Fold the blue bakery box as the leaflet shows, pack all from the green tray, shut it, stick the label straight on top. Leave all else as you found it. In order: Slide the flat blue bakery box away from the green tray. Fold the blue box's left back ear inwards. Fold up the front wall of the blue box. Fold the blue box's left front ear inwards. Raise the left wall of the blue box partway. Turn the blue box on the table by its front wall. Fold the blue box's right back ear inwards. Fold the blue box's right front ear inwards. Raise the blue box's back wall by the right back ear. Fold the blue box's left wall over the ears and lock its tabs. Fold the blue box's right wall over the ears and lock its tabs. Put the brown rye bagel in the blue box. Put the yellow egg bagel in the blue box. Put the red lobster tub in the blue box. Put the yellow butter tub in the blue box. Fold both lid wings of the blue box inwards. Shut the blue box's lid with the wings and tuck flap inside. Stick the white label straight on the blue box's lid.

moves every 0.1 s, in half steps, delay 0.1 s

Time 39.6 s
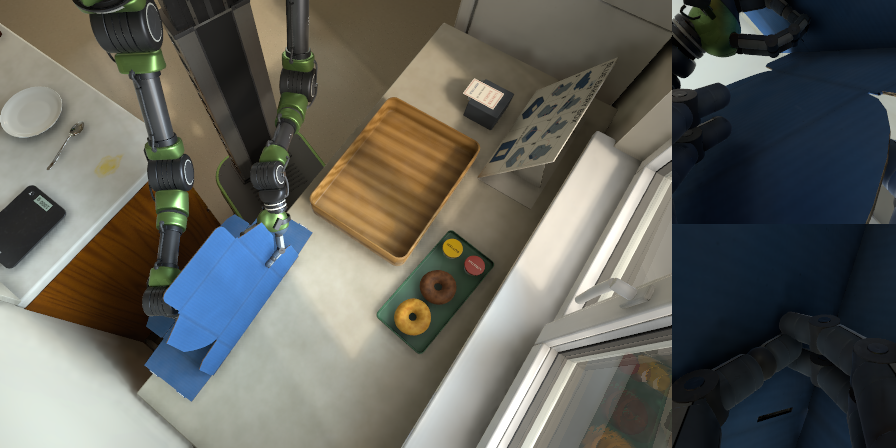C568 R408827306569572495572431496000t500502641i512506647m488506647e379766394 L435796342455539420576564488065t500541645i512459647m488459647e461775474

L593496431522482538500
L591508435522480538500t500499500
L587520438522478538500
L580532446522476538500t500501500
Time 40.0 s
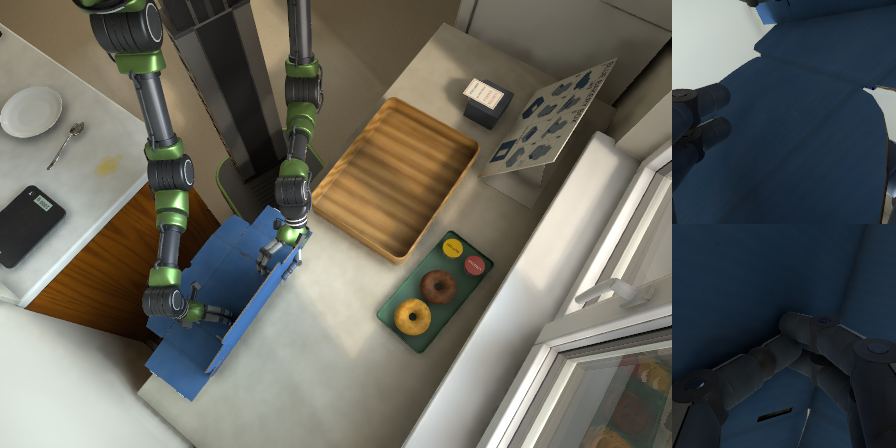C568 R408827306569572495572431496000t500502641i512506647m488506647e379766394 L449796331455539420561579503063t500539645i512459647m488459647e466770462

L575542453520474536500t500501501
L570552465518472536500
L567558479519470534500t500499501i500504500m500504500
L563564508523470530500t500499500i500505500m500505500
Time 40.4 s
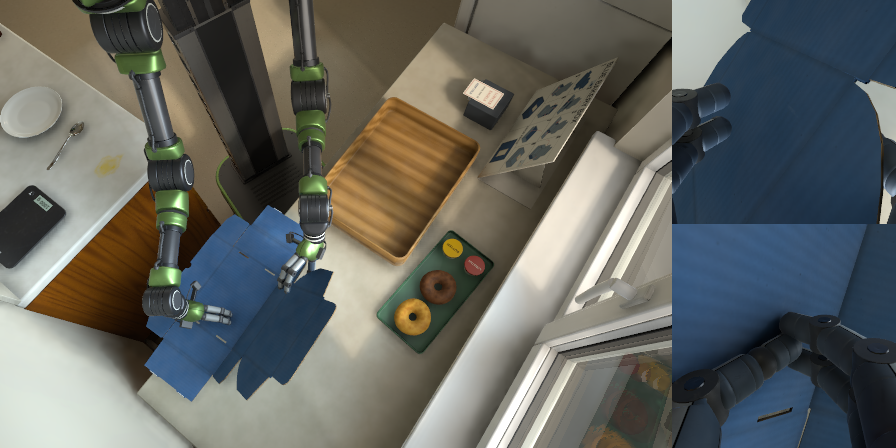C568 R408827306569572495572431496000t500502641i512506647m488506647e379766394 L462803323458539418542589521064t500540646i512459647m488459647e471763452

L562570539527472527500i500509500m500509500
L552570562530472521500t500501500i500512500m500512500
L535566572528470517500t500495500i500502500m500502500
L505546567525468509500t500496500i500502500m500502500
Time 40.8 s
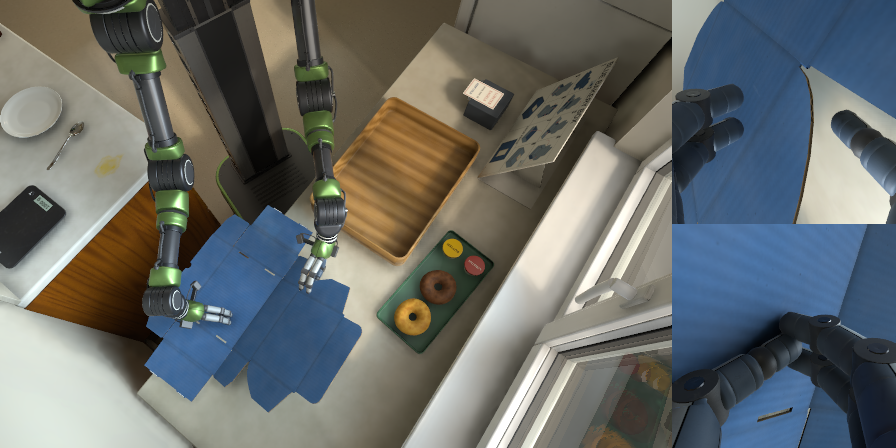C568 R408827306569572495572431496000t500502641i512506647m488506647e379766394 L471814329466545418523589539053t500539646i512469647m488469647e475763452

L476522558518470504500t500488500i500505500m500505500
L455488552510478499500t500489500i500505500m500505500
L445462549t500495500i500505500m500505500
L440446538t500498500i500501500m500501500
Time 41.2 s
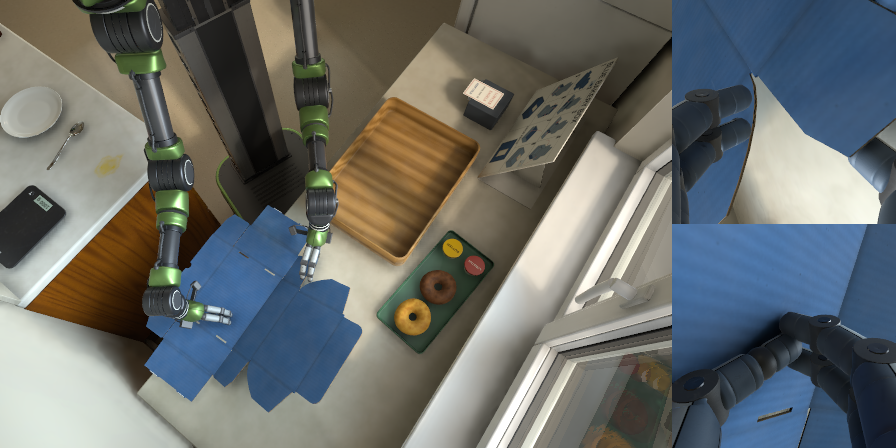C568 R408827306569572495572431496000t500502641i512506647m488506647e379766394 L468817339478553418514585551039t500528646i512472647m488472647e472768460

L435442526t500494498i500506499m500506499
L434444501t500487496i500510498m500510498
L432450479t500483495i500512497m500512497
L439458450t500501501i500498501m500498501
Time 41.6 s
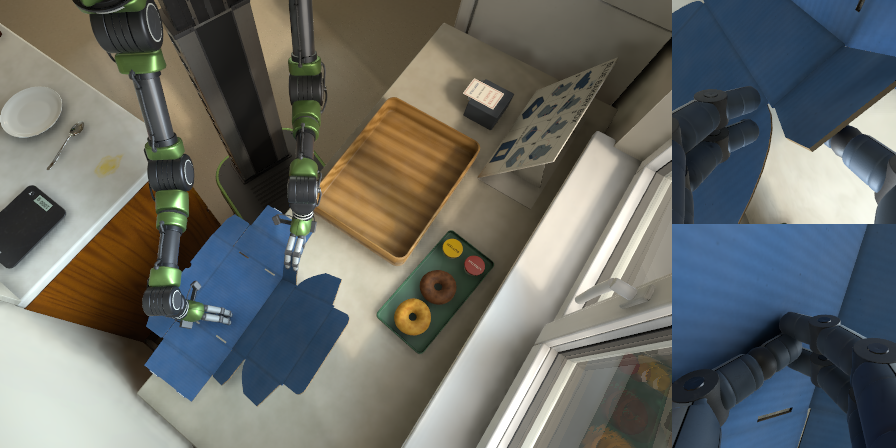C568 R408827306569572495572431496000t500502641i512506647m488506647e379766394 L458808342479553418514585551026t500522644i512479646m488479646e468771465

L451472433t500507503
R506514505502494498500 L464490418t500511504i500493502m500493502
R506514503504488498500 L471510413t500508502
R506514503506484501500 L477528409t500505501
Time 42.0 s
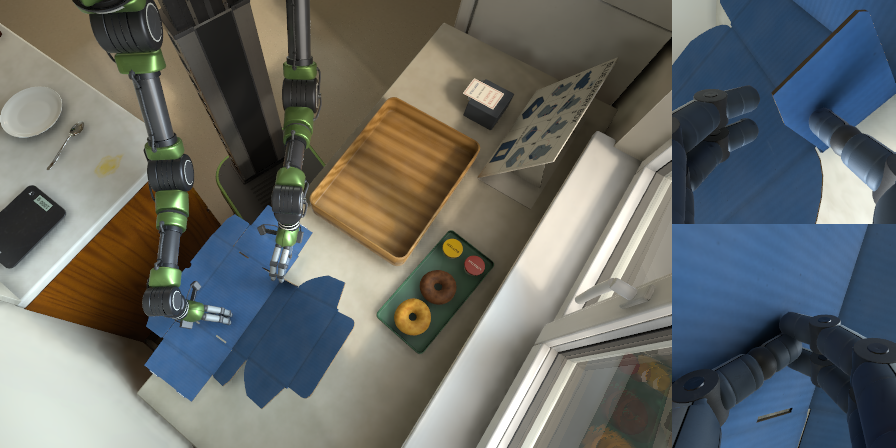C568 R408827306569572496572431496000t500502641i512506647m488506647e379766393 L450804331479553418514585551032t500526646i512476647m488476647e465766456

R504514502506484501500 L482536416
R504514504506482503500 L490528441t500501500
R504514504506482503500 L496510476
R504514504508482503500 L502478518498498502500t500499499
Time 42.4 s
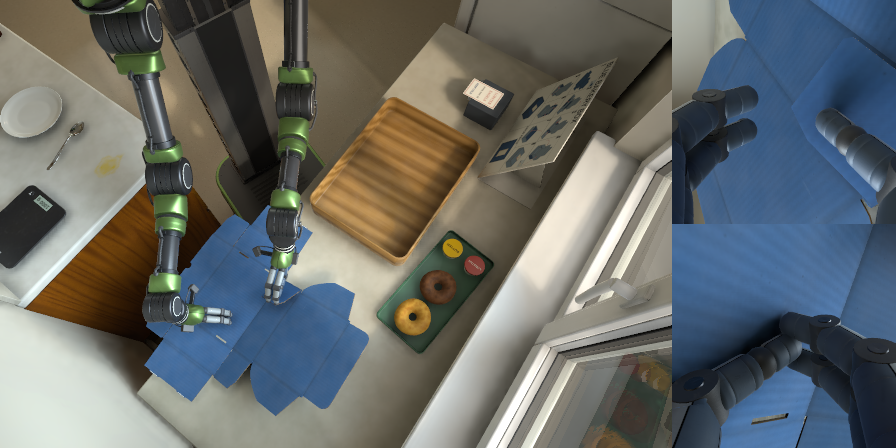C568 R408827306568573504573432501000t500502641i512506647m488506646e379763390 L447809319479553418514585551036t500529647i512476647m488476647e463754442

R505512507508482505500 L506446555498496502500t500498499
R505512507508482505500 L502430579496494502500t500498499
R505514509508482505500 L493428590494492501500t500498500
R505514509508482505500 L465448589492486501500t500498500
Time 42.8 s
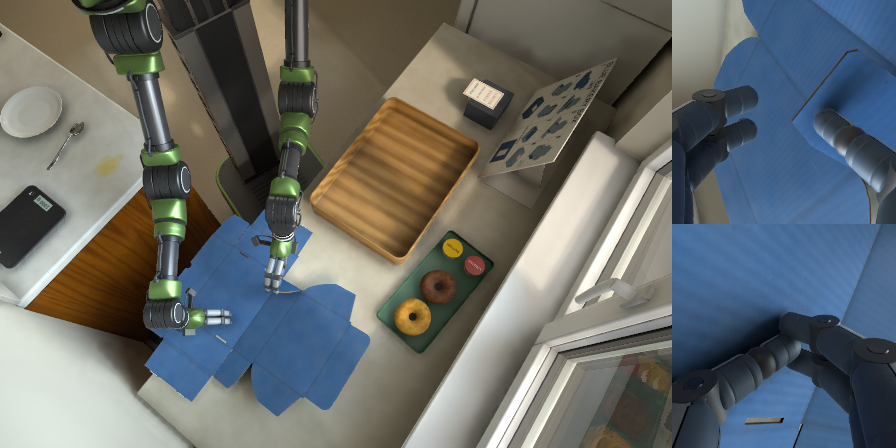C568 R408827306566574513574433506000t500501641i512506647m488506646e380760385 L447801327480552417512586550035t500527646i512476647m488476647e463760448

R505514509507482507500 L437472584492482501500
R505514509507482507500 L412498577492480501500
R505514509507482507500 L398514572492478501500
R505516511507482507500 L390526569494482501500
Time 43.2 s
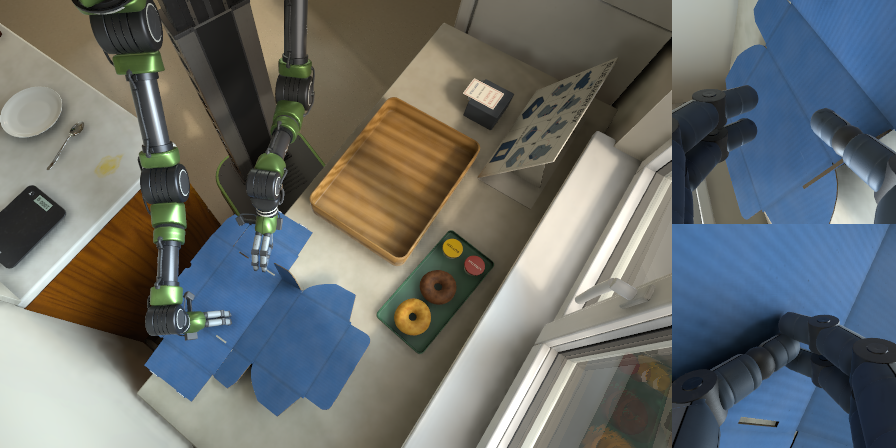C568 R408827305563575521575435512000t500501641i512506647m488506646e381756381 L437797340488548413507588547033t500526646i512476647m488476647e460769462

R505516511509482507500 L387530565494484501500
R505516511509482507500 L387536563494490501500
R505516513509482507500 L385540561494494501500
R505516515507482507500 L385544561494498501500
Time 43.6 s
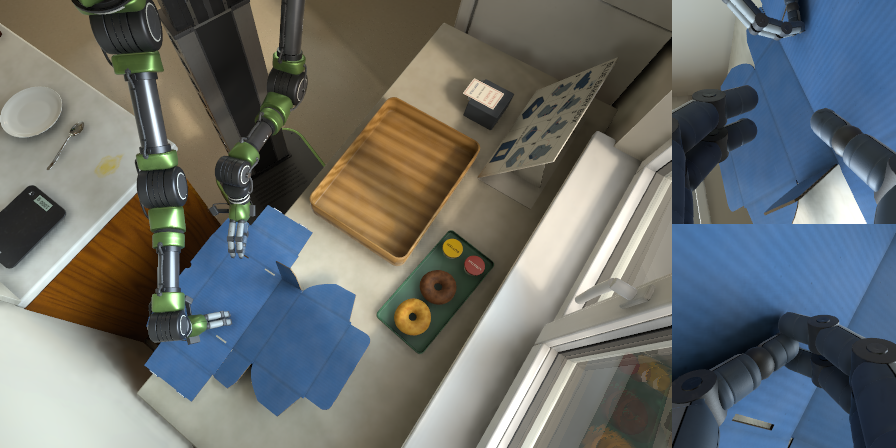C568 R408827305558576529575436517000t500500642i512505647m488506645e382750375 L418802351496545411502590545033t500526646i512476647m488476647e454773471

R507516515505484507500 L385544561494498501500
R504516517505488507500 L387546561
L387544559494500501500
L387544559
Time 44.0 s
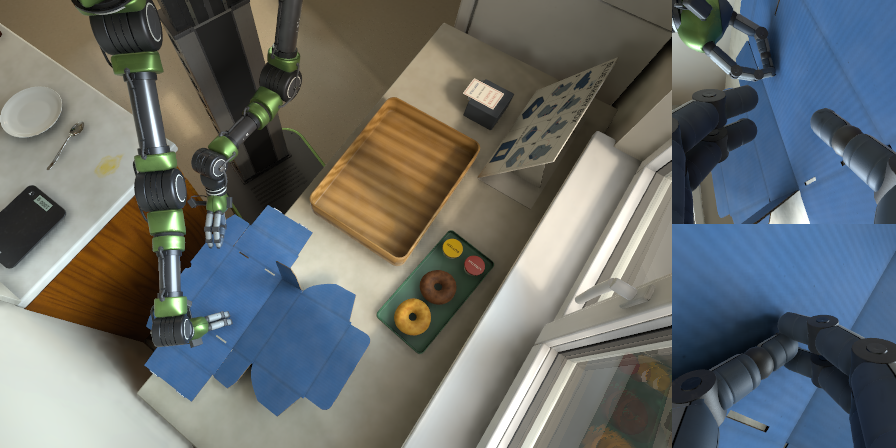C568 R408827305554577534575438522000t500500642i512505647m488505645e384745371 L399809360497542409501591542033t500526646i512476647m488476647e448773476

L392542557496500500500
L419532544496500500500
hold
L483506510
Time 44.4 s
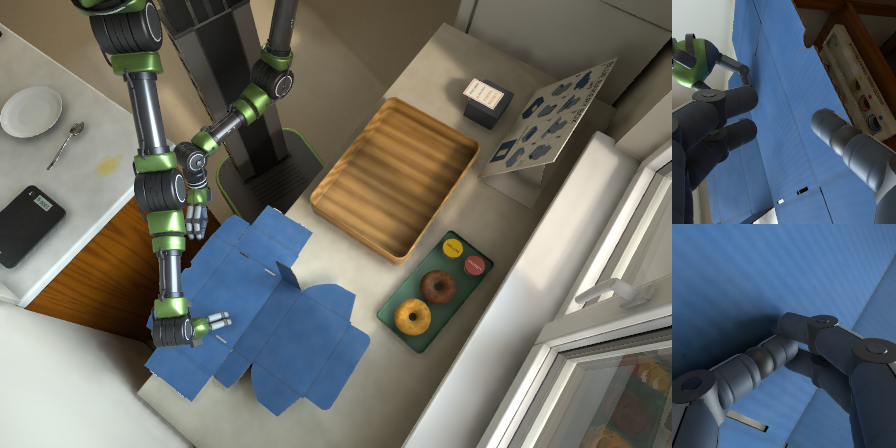C568 R408827305554577534575438522000t500500642i512505647m488505645e384744371 L383816368498539408501592539033t500526646i512476647m488476647e442772478

hold
hold
hold
L498522498500498500500
L496546496498496500500
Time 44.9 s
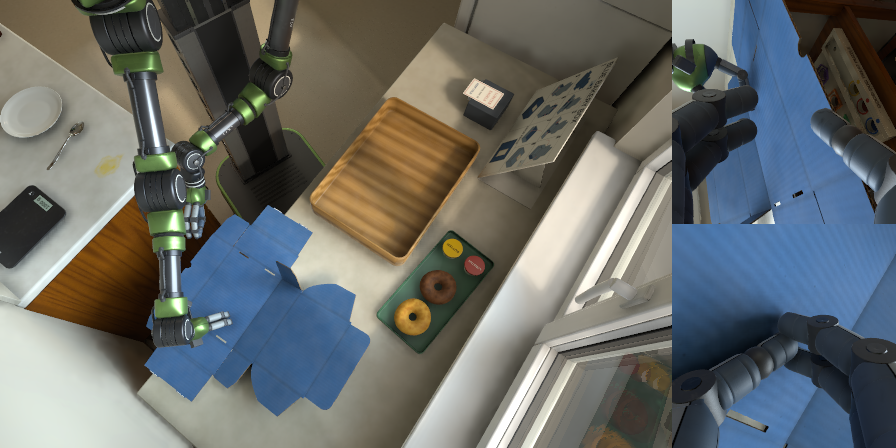C568 R408827305553577534575438522000t500500642i512505647m488505645e384744371 L382816369497539408501592539033t500526646i512476647m488476647e441772478

L495566493498496500500
L499568492498496500500
L527546477
L554518463
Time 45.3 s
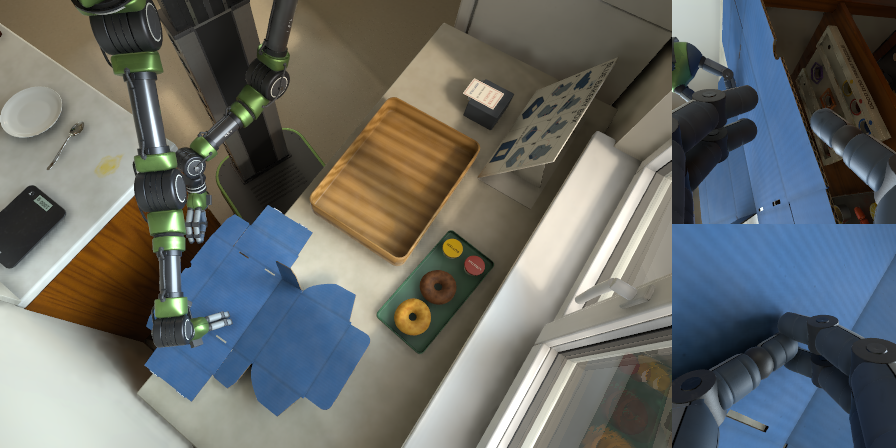C568 R408827305553577534575438522000t500500642i512505647m488505645e384744371 L381825368499538407501593538033t500526646i512476647m488476647e439771475

L554476465
L538442478
L526422485502500500500
L526416483
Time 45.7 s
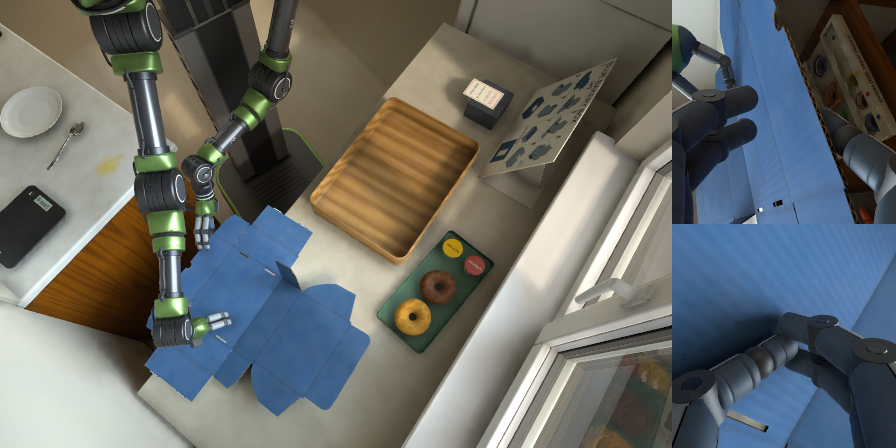C568 R408827305553577534575438522000t500500642i512505647m488505645e384744371 L389824363500538407500593538034t500526646i512476647m488476647e441771474

L537420474502498500500t500497499
R502520518504498502500 L550428465504498500500t500494499
L561444454508500501500t500493499
L570460447512500501500t500491499
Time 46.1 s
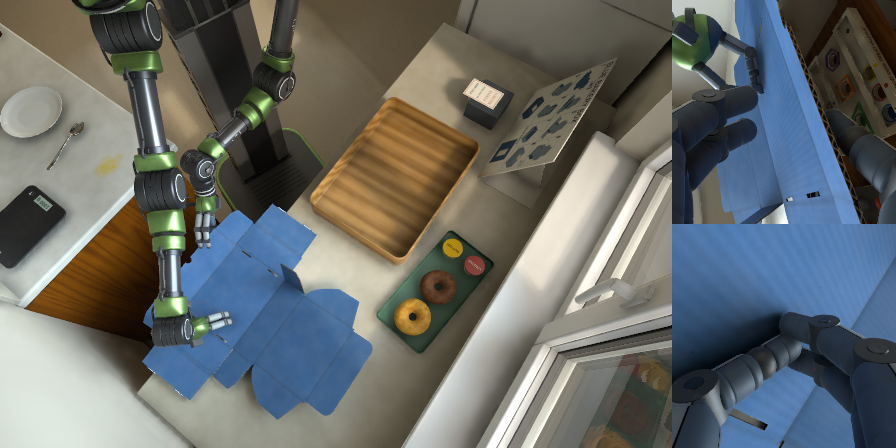C568 R408826305554577534575438523000t500502641i512506647m488507646e384744371 L394812360500540408500592540038t500531646i512476647m488476647e444772474

R500522518 L572480443516500500500t500490498
L572498443522500500500t500490498
L568516447526500499500t500491498
L559524454526498499500t500493499
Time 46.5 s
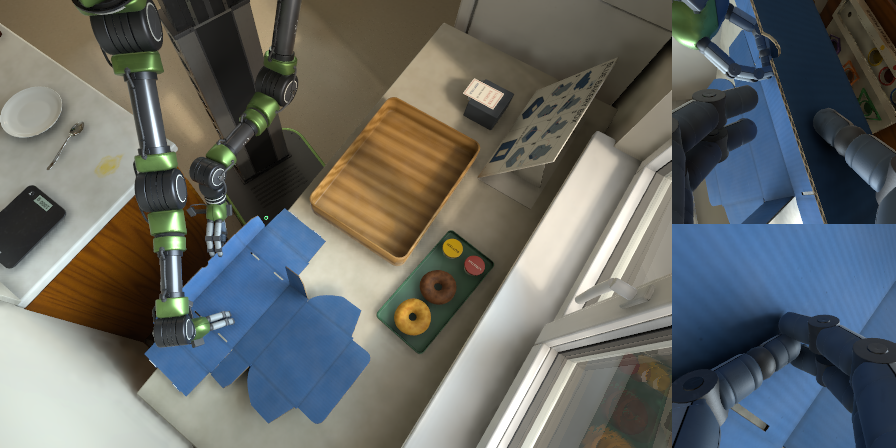C568 R409827305554577535575438523000t500501641i512506647m488510647e384744371 L405808352499548413500587548033t500526645i512476647m488476647e446770468

L543524468
L526516483510500499500t500499500
Lt500502501
L502500502500500500500t500504501
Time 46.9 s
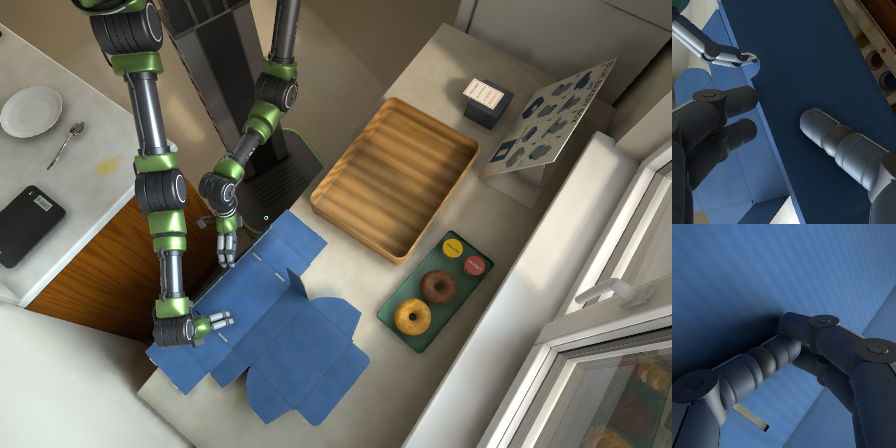C568 R409827305554577535575438523000t500501641i512506647m488510648e384744371 L412812346500558419500581558026t500519644i512476647m488476647e447766460

L480486520488498499500t500506501
L454472540476498500500t500506501
L432474555470500499500t500507501
L423484565470502499500t500506501
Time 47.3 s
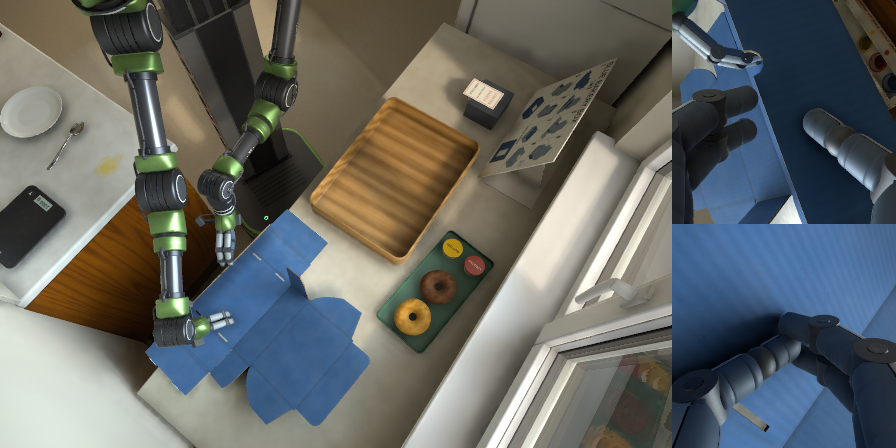C568 R409827305554577535575438523000t500501641i512506647m488510648e384744371 L410810348500554416500584554029t500522644i512476647m488476647e447767463

L434500574484508500500
L455514584500514500500t500501501
L487516587510518499500t500499500
L515512586510516499500t500498500
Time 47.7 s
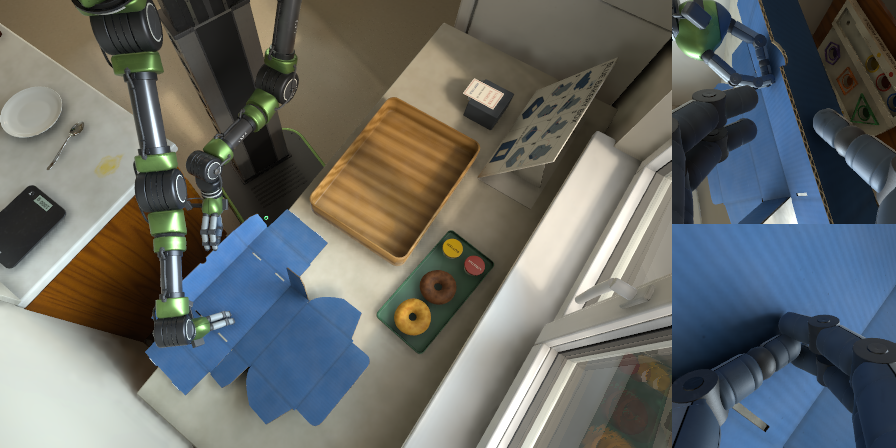C568 R409827305554577535575438523000t500501641i512506647m488510648e384744371 L399808359497545411502589545035t500528646i512476647m488476647e446772474

L536506584508512501500
L546502579504510500500
L554498564502508500500
L560498542
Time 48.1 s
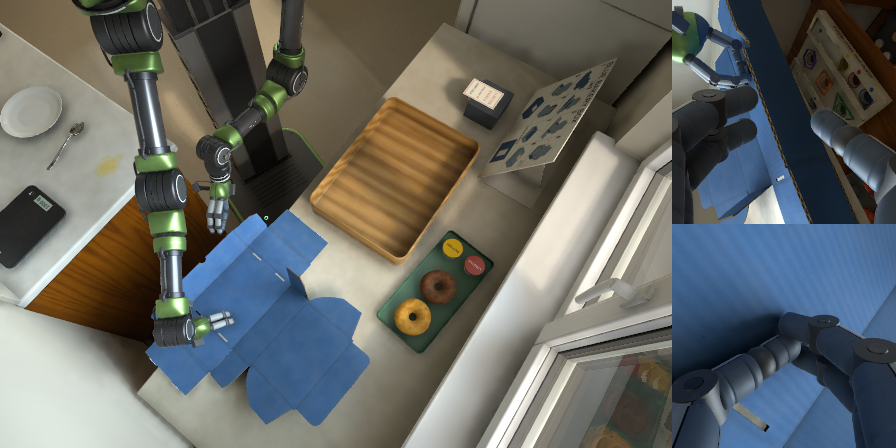C568 R409827305554577535575438523000t500501641i512506647m488510648e384744371 L402810373490549414505587549033t500526646i512476647m488476647e453777485

L569498511
L574498481
L569496455
L558496440
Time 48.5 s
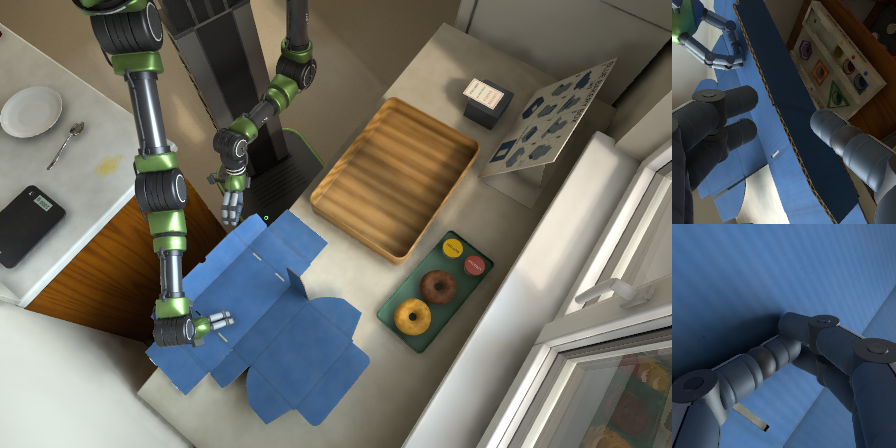C568 R409827305554577535575438523000t500501641i512506647m488510648e384744371 L413810376488550414507587549033t500526646i512476647m488476647e459779491

L542494426
L526492418
L503490414500500500500
L482490416
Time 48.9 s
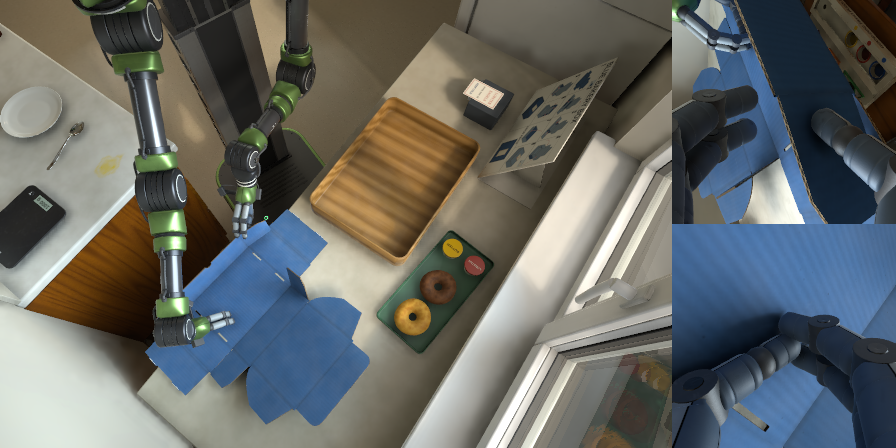C568 R409827305554577535575438523000t500501641i512506647m488510648e384744371 L421809365488550414507587549034t500527646i512476647m488476647e458778484

L460490422t500498500
L441494430
L426498438t500494499
L426504454
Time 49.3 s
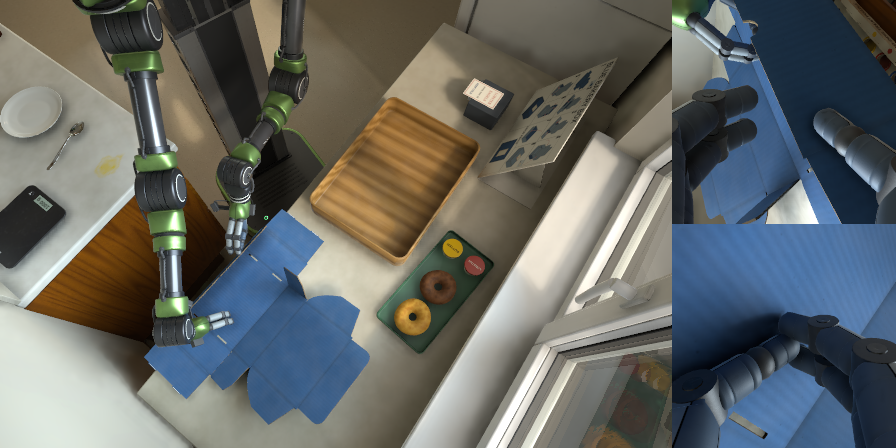C568 R408827305553577535575438523000t500501642i512505647m488509647e384744371 L416808353488550414507587550034t500527646i512476647m488476647e453773471

L445502472
L469502487
hold
hold
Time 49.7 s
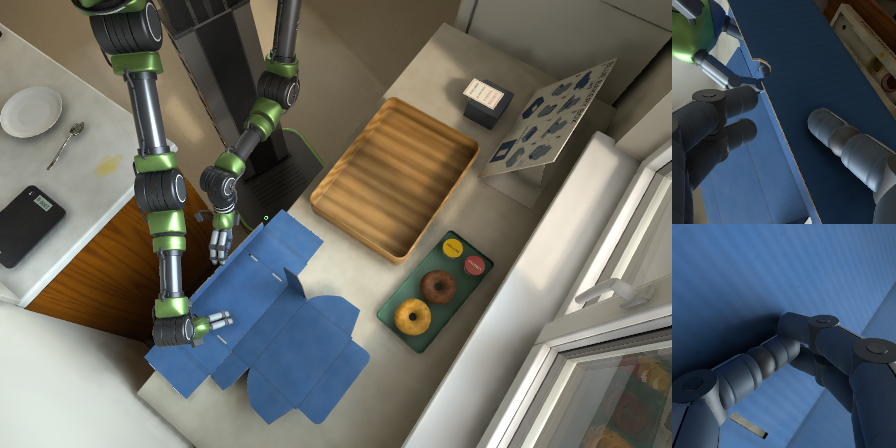C568 R408827305554577535575438523000t500501641i512505647m488509647e384744371 L406808347488550414507587550031t500524645i512476647m488476647e448768464

Lt500501501
hold
hold
R503516514501498506500 L496498520486498501500t500501500
R503516514497498510500 L492496541476494502500t500502500
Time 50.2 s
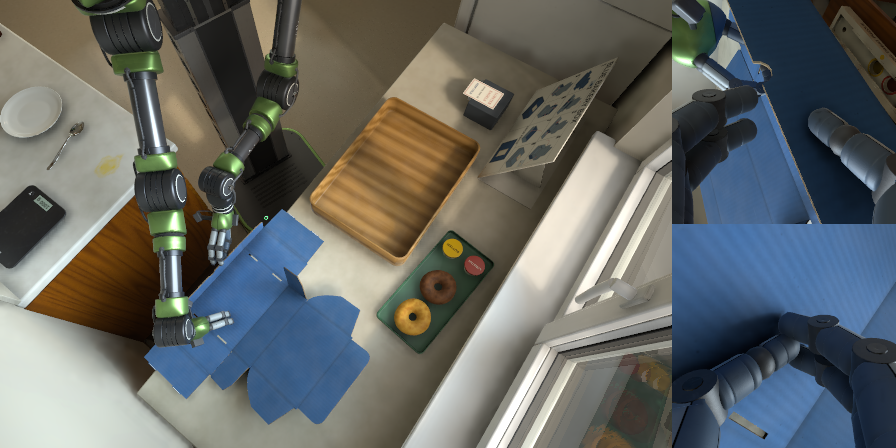C568 R408827305553577535575438523000t500501641i512505647m488509647e384744371 L405808347488550414506587549032t500525646i512476647m488476647e447768464

R502518516495496514500 L486500561476494502500
R502518516494496516500 L481506566
R502520516496496518500 L477520566496500502500
R503520514496496516500 L476530560504502500500
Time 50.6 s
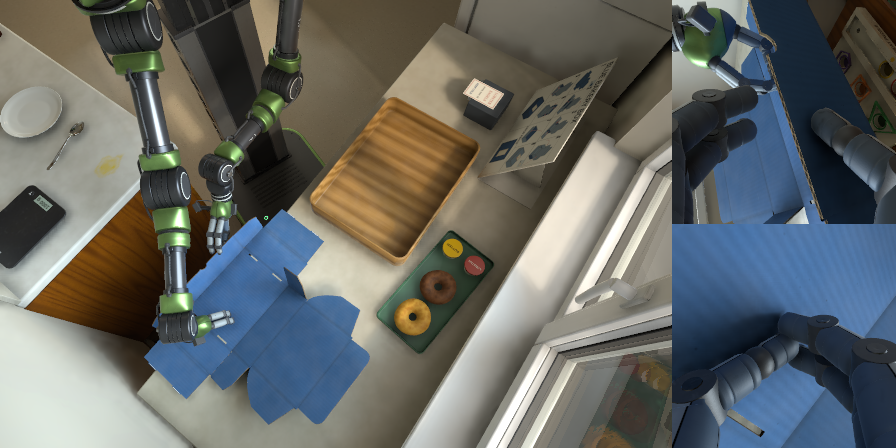C568 R409827305548581532578443527000t500500642i512505647m488508646e385748374 L403809356490539409505592539033t500526646i512476647m488476647e449773474

R503522514499496512500 L482528542
R501522514 Lt500499500
L495506508
L498502502500502500500
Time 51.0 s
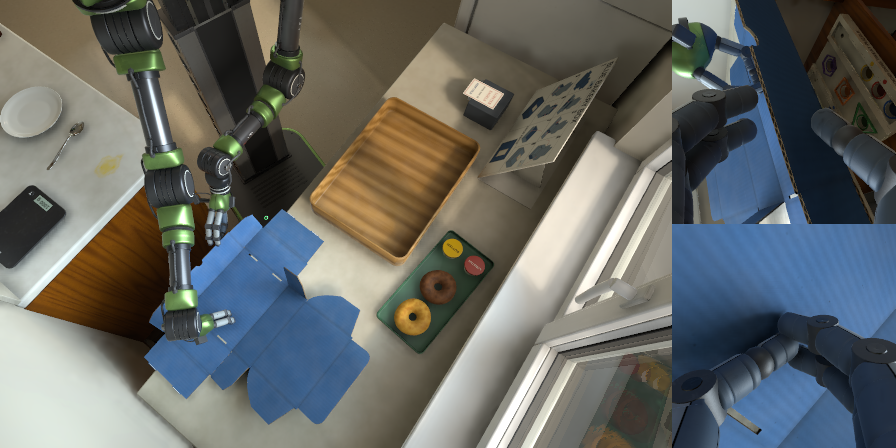C568 R409827305544584531580447529000t500500642i512505647m488509646e387750376 L400812362489541410505591541033t500526646i512476647m488476647e450775479

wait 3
R501522514504500504500
hold
L500500498
hold
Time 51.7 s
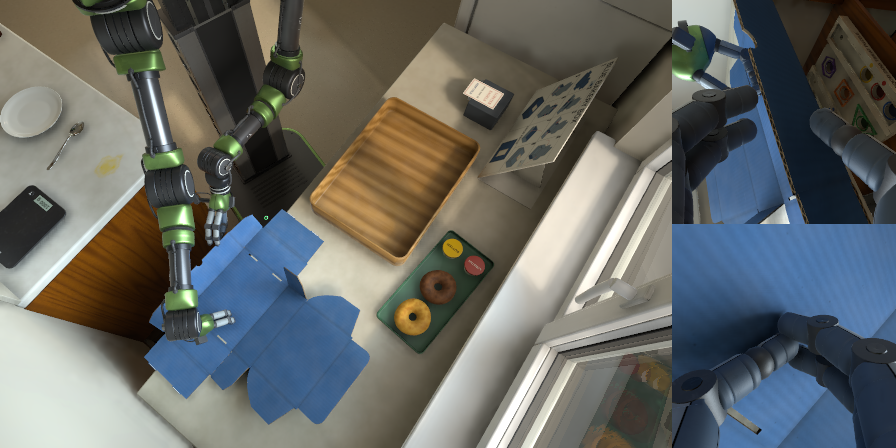C568 R409827305544584531580448529000t500500642i512505647m488509646e387750376 L400813362489541410505591541033t500525646i512476647m488476647e450775479

hold
hold
L518484480500508500500
L536468457500514500500
L552464439504520500500
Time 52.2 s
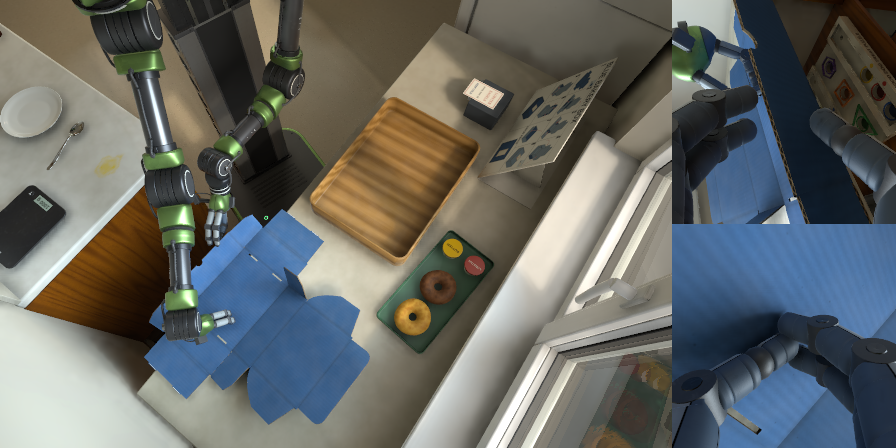C568 R409827305544584531580448529000t500500642i512505647m488509646e387750376 L400812362488541410506591541033t500525646i512476647m488476647e450775478

L557472431510520499500
L559488432517516496500
L557498437521510494500
L543504456
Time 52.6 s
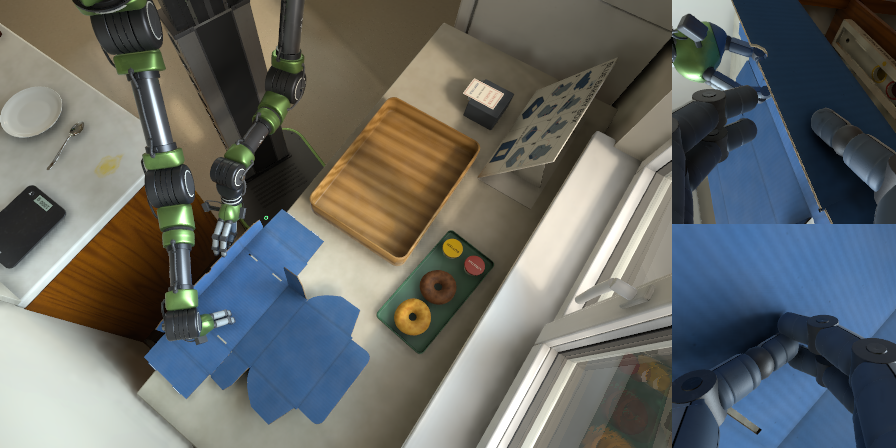C568 R409827305544584531580448529000t500500642i512505647m488509646e387750376 L409808351479545414511589544033t500526646i512476647m488476647e452772471

hold
L511502493504500498500
L506502499
hold
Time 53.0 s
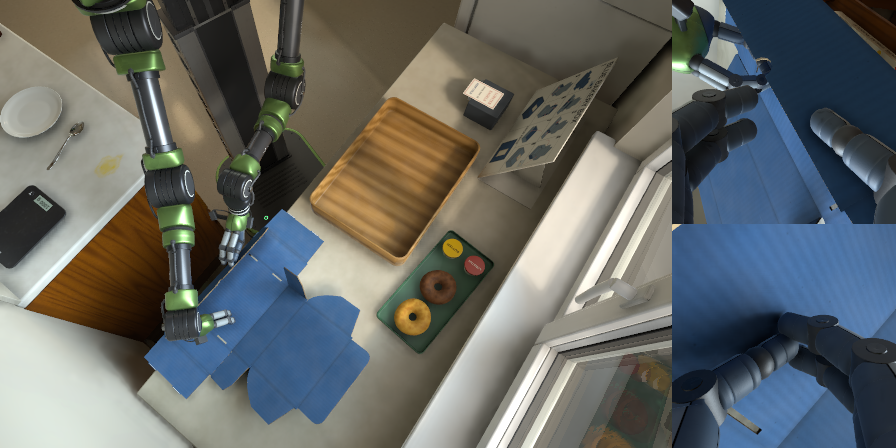C568 R409827305544584531580448529000t500500642i512505647m488509646e387750376 L413808346477552417513586550033t500526646i512476647m488476647e453769464

hold
L515514489506500497500
L526524479515498495500
L526524481t500501500
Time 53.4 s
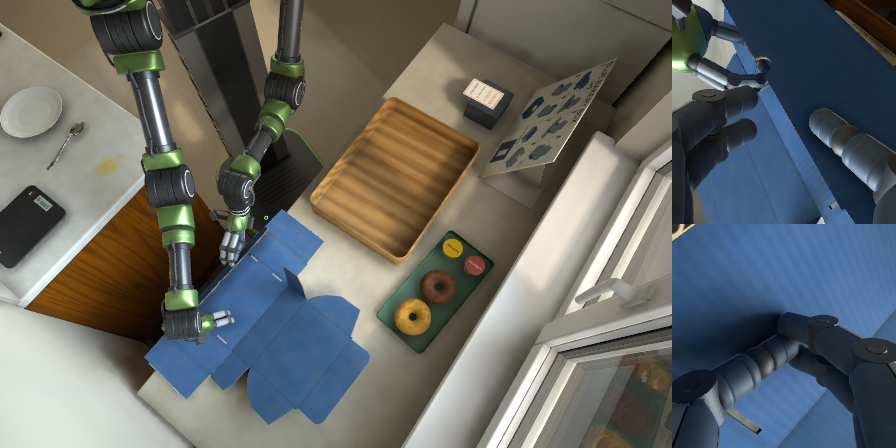C568 R409827305544584531580448529000t500500642i512505647m488509646e387750376 L414809346477553418514585551032t500525645i512476647m488476647e453769464

hold
L511508495t500502500
L504504500
L486490519490498501500t500504501
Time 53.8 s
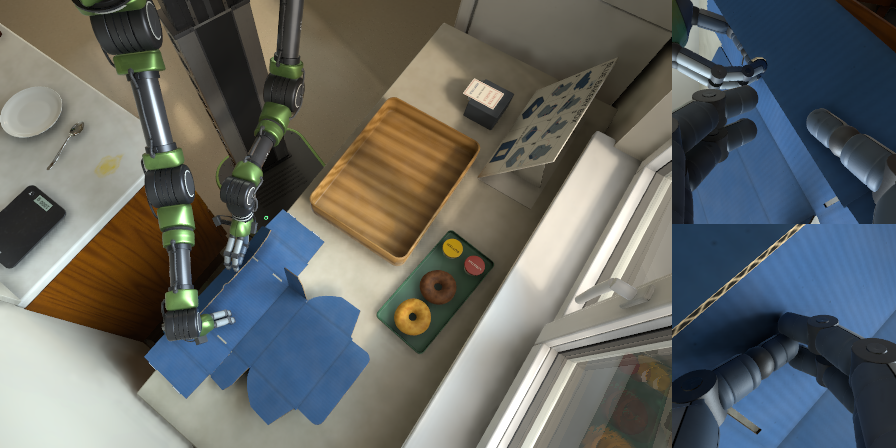C568 R409827305544584531580448529000t500500642i512505647m488509646e387750376 L417811344478558421514582556030t500523645i512476647m488476647e453767460

L466478541478498504500
L447478563471494505500t500504501
L440488578473490505500t500504501
L444506591488488503500
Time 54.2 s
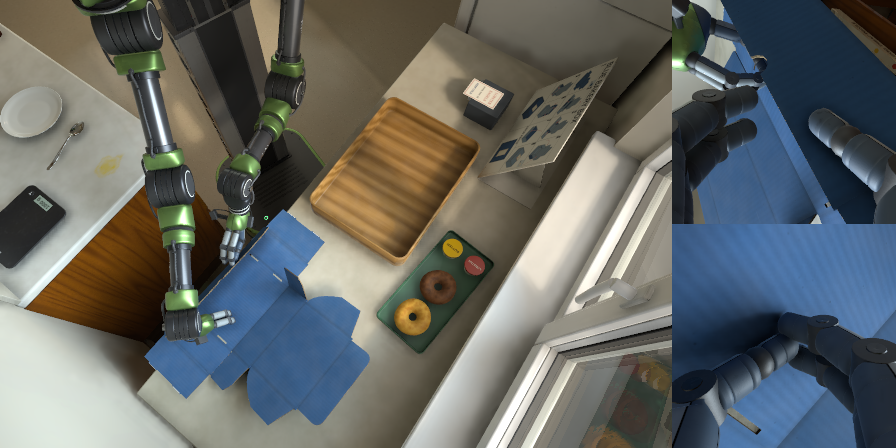C568 R409827305544584531580448529000t500500642i512505647m488509646e387750376 L413808348479550416512587549032t500525645i512476647m488476647e453771467

L458520594504490500500
L475520572t500499500
L488512541506498499500
Lt500498500
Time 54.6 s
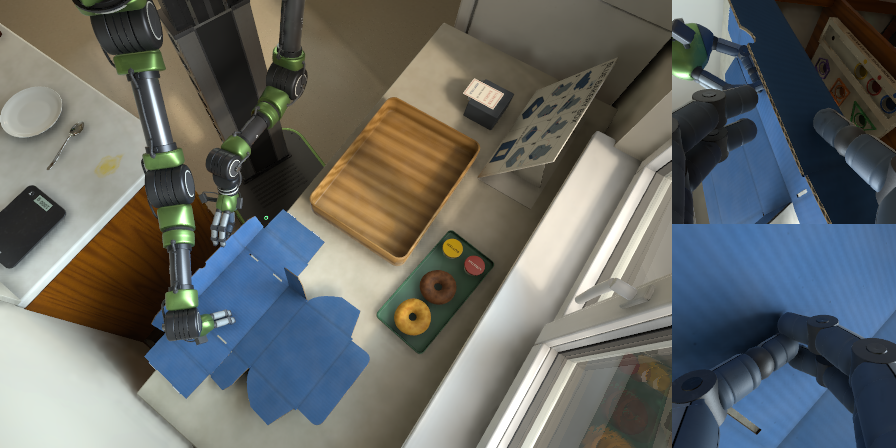C568 R409827305544584531580448529000t500500642i512505647m488509646e387750376 L405810362483547414509588547035t500528646i512476647m488476647e453775478

L500502504
hold
hold
L520500522502502500500
L540498546502506500500
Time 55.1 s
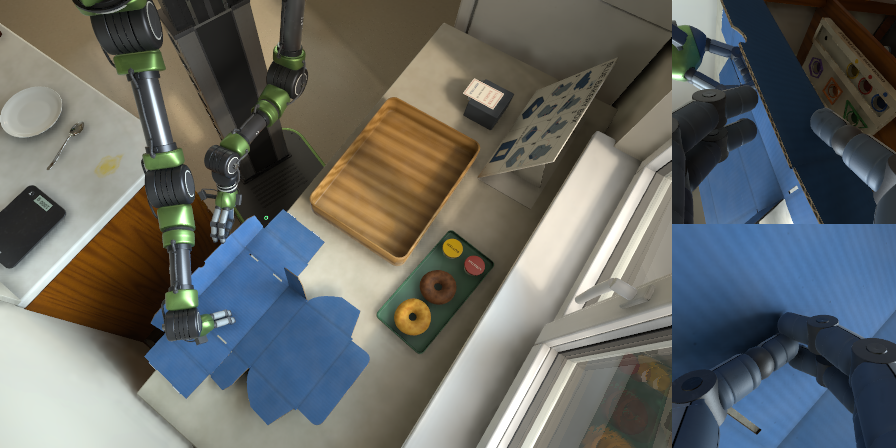C568 R409827305544584531580448529000t500500642i512505647m488509646e387750376 L405811364483548414509587548033t500526646i512476647m488476647e453776479

L558500564502508498500
L564498567502508500500
L565498553502508500500
L567498531
